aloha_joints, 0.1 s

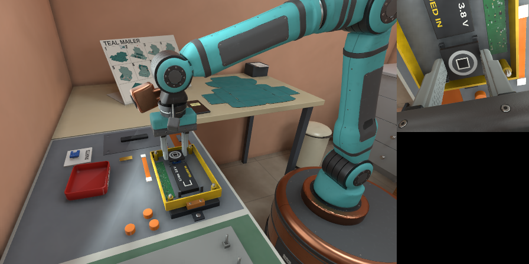R joints -37 13 96 0 71 87, 632 424 47, -1 0 -100, 78 63 -1, 43. Base. Camera 414 875 395, 28 -83 -49, -94 -33 2
[-0.638, 0.224, 1.678, 0.001, 1.244, 1.525, 0.39, 0.000, 0.000, 0.000]

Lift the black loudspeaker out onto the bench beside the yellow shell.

[-0.679, 0.263, 1.558, 0.000, 1.325, 1.566, 0.30, 0.000, 0.000, 0.000]
